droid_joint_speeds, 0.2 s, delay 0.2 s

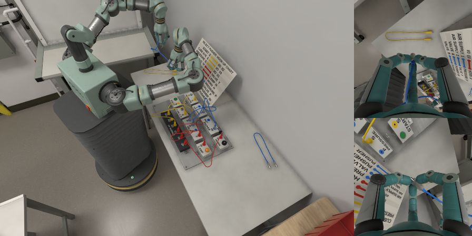R joints 101 37 -83 98 -114 119 110, 486 -152 228, -6 13 -99, -7 99 13, 11, tips 0 -12 130, 15 8 131, -11 6 130. L joints 122 9 -127 64 -77 95 -10, 593 88 251, 0 0 -100, 93 -36 0, 7, tips 0 12 144, 10 -6 144, -9 -6 143. Torso joints 332. Base. Camera -183 -822 1044, 41 40 -82, 70 -71 0

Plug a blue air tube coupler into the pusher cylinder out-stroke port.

[0.00, 0.01, 0.00, 0.01, 0.00, 0.00, -0.01, 1.00, 0.000, 0.000, 0.000, 0.000, 0.000, 0.000, 0.000, 0.000, 0.000, 0.00, -0.01, 0.00, 0.00, 0.00, 0.00, 0.01, 0.88, 0.000, 0.000, 0.000, 0.000, 0.000, 0.000, 0.000, 0.000, 0.000, 0.000, -0.017, -0.092, -0.38]
